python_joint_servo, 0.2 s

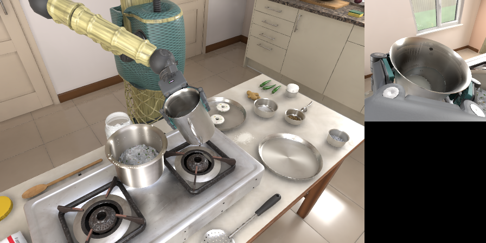R joints 156 45 23 110 41 43 127, 874 -406 330, 93 -22 -28, -32 -85 -42, 101. Torso joints 421. Camera 1306 -749 785, -61 45 -65, 59 81 0
arm.servo_j([2.729, 0.779, 0.408, 1.919, 0.715, 0.756, 2.218])
arm.gripper.move(0.101)
torso.move(0.421)

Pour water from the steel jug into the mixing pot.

arm.servo_j([2.733, 0.847, 0.423, 1.925, 0.684, 0.732, 2.258])
arm.gripper.move(0.091)
